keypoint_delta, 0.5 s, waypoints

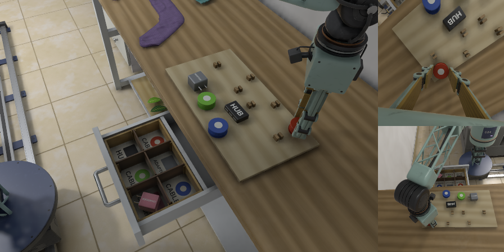R 296 581 483, 1 100 0, 30 0 95, 53. Base. Camera 755, 0 78 63, 100 0 0

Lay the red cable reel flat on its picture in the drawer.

R433456509501500504497500495 B500500500
